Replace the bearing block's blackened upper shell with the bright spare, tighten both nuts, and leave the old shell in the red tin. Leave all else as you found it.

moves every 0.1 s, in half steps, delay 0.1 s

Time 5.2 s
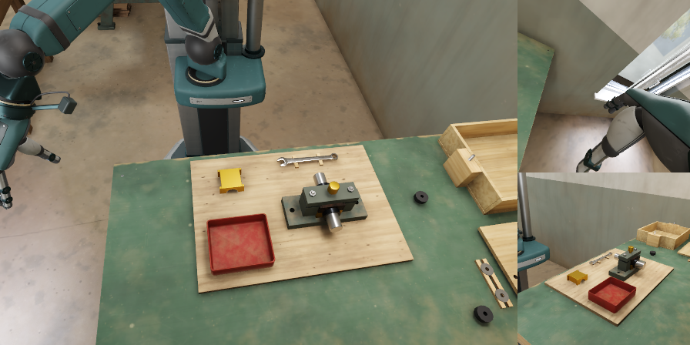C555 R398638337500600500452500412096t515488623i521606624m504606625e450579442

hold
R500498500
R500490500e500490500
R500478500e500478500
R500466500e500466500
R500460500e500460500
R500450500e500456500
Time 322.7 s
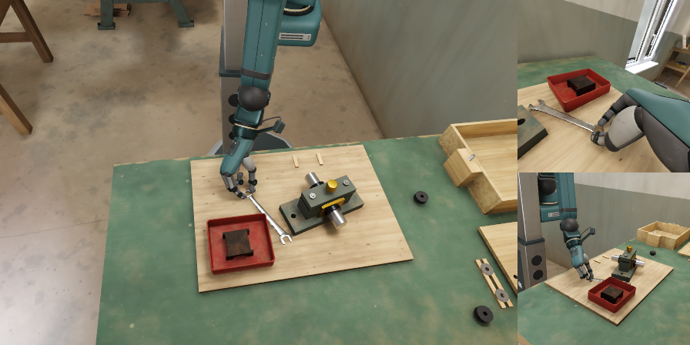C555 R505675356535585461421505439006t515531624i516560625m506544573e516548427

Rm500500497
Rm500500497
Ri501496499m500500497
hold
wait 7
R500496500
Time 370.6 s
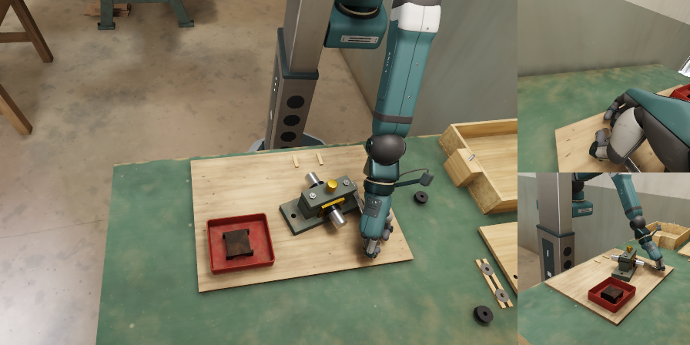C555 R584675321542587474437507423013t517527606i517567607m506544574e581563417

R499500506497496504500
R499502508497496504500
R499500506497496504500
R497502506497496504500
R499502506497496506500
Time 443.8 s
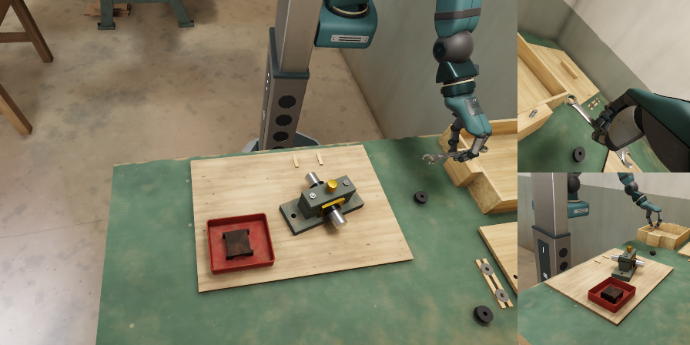C555 R628641366507598480533479408008t515534624i521558625m505556625e593526453

hold
hold
B495500500
B487500500
B476500500
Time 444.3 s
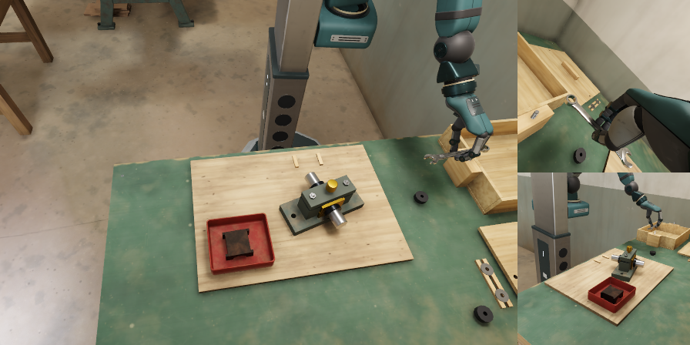C555 R628641366507598481534479408008t515534624i521558625m505556625e593526453

B466500500
B457500501
B449500501
B442500501
B436500501
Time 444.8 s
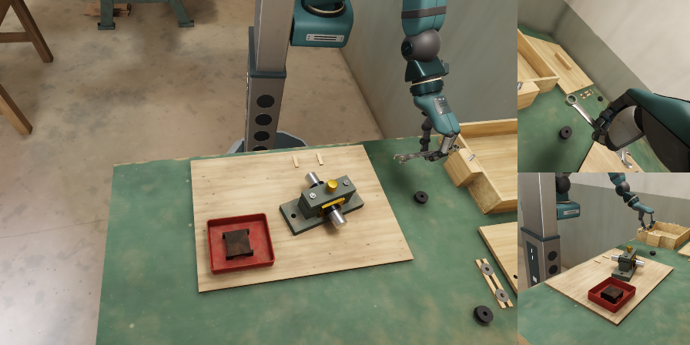C555 R607641366507598481534479408008t515534624i521558625m505556625e574526453

B432500501
B429500501
B428500500
B428500500
B430500501
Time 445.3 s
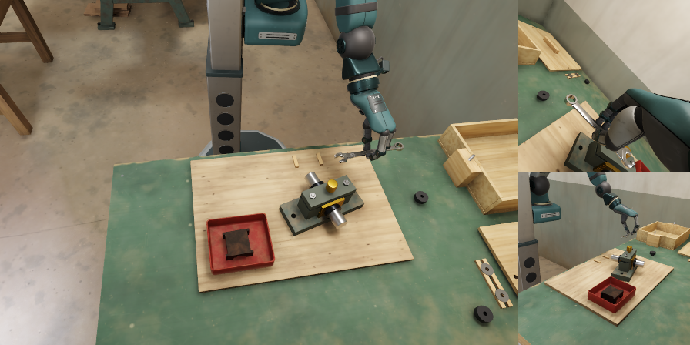C555 R571641365507598481534479408008t515534624i521558625m505556625e539526452

B432500501
B437500501
Rt503518494m500491495 B443500500
B450500500
B459500500
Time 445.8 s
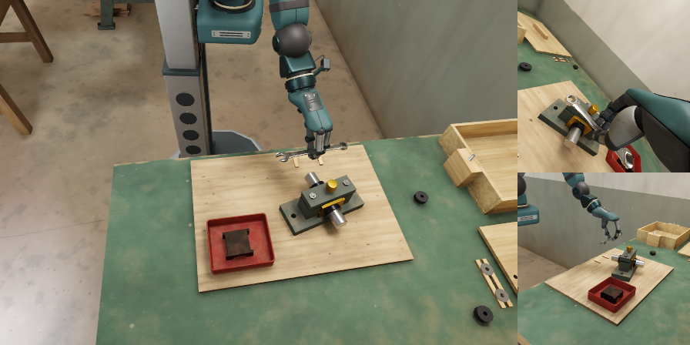C555 R539641364507598481534479408008t516534624i521558625m505556625e506526451

B468500501
B478500501
B487500500
hold
hold
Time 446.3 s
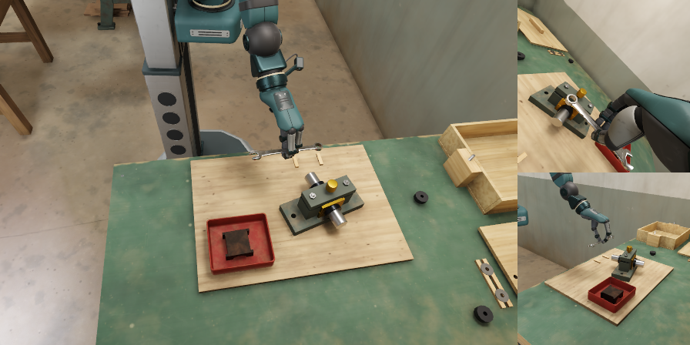C555 R526641364507598481534479408008t516533624i521557625m505555624e491526450

hold
R524500502502494502500
R550502506503486505500
R578504508505480507500
R592502509507478509500
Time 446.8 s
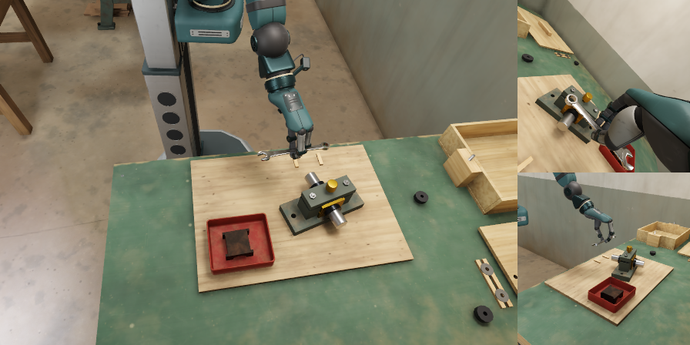C555 R533642364506598483540482410008t516533624i521557625m505555624e492527450

R600502510509476509500
R605504513507474509500
R609504513506474511500
R609504513506474511500
R607504513507476509500
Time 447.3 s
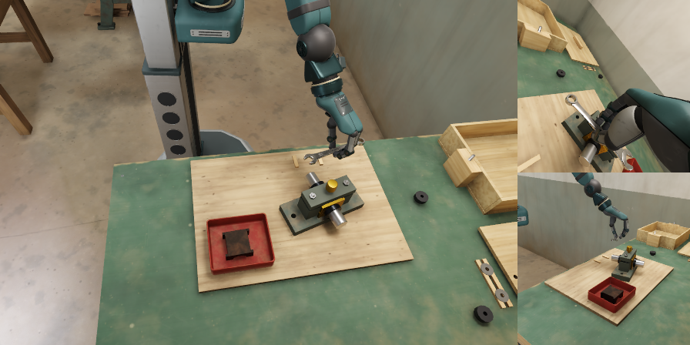C555 R559643367500599490560492421008t516533624i521557625m505555624e502531447

R605508515505478509500
R589520512505480509500
R569534511503484507500
R539542506
R517540505t501519494m500492497
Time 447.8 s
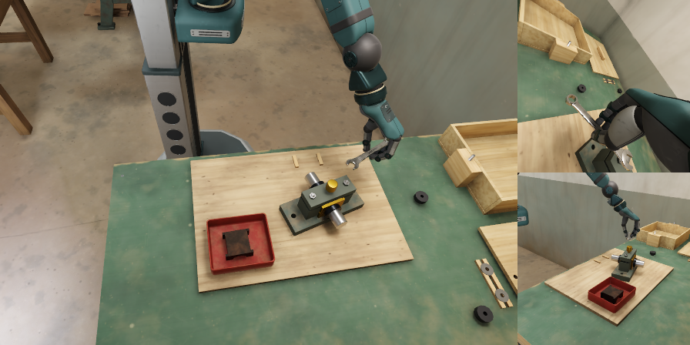C555 R580648370493600493574501432008t516534624i521557625m505555624e514540444

R504524503
R500508500
hold
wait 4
R498498502
hold
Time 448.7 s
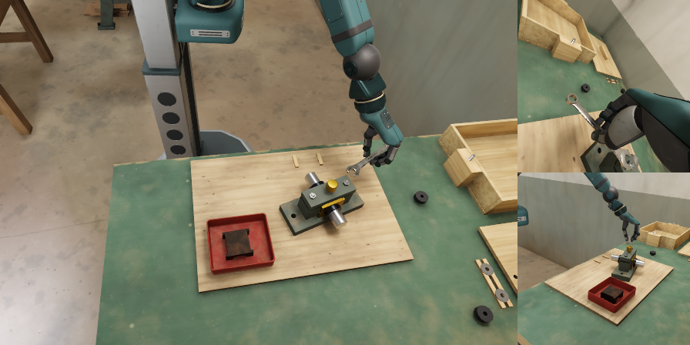C555 R581653370494600493574500432008t516534624i521558625m505556625e517543442

hold
R500500500
hold
R498504498500498502500
R495510495497496504500
R491516491495494503500
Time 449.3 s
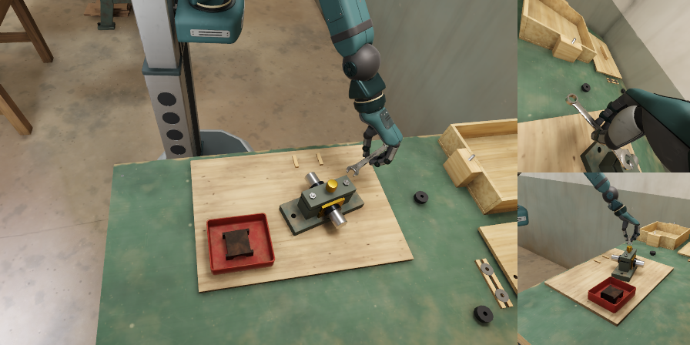C555 R581653370493599493574500433008t516534624i521558625m505556625e517543442

R491516491t500518493
R495512491
R497508491500500500500
R495504493
R494500497
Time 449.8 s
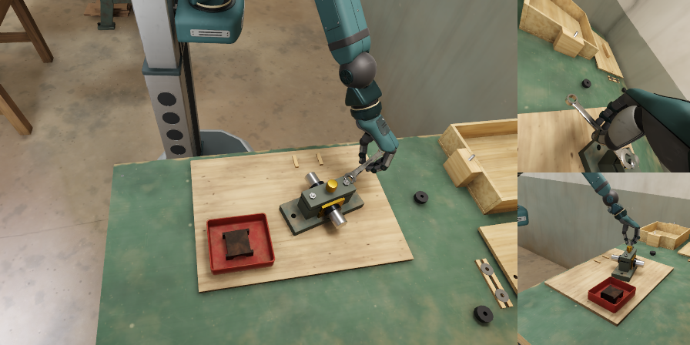C555 R579656367491599491575500434008t515534624i521558625m505556625e517546440

R492500499498496502500
R492502501493490505500
R494502497495494503500
R501498492502504498500
R504494488507514493500
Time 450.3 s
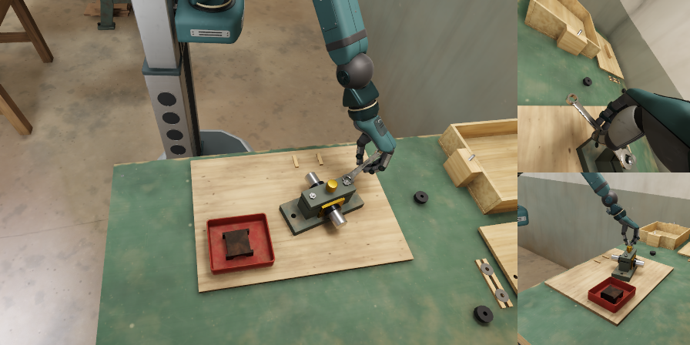C555 R578657367490599488577500437008t515534624i521558625m505556625e517545440

R506492487509516491500
R501496492505506497500
R491504503493488507500
R489506502491484509500
R495500495498498502500
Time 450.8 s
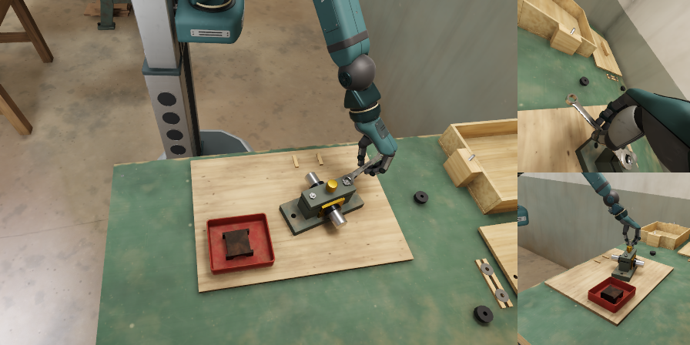C555 R578657366490599489576500435008t515533624i521557625m505556625e517546439

R501496492503508496500
hold
R500498500
hold
hold
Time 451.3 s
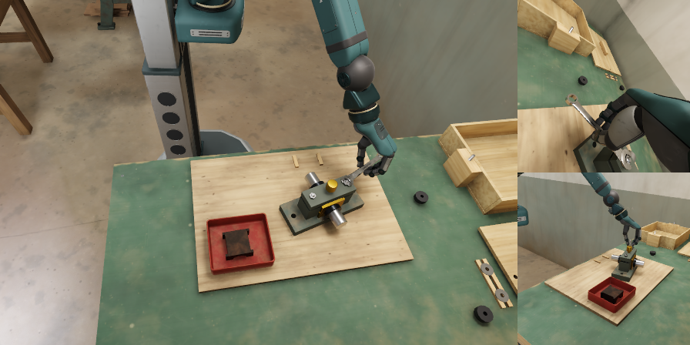C555 R577656365491599490574500433008t515533624i521557625m505556625e517546439

R500498500505508497500
R498494498509514493500
R499490496512522490500
R499488496516528488500i500491497m500491495
R497486495518530489500
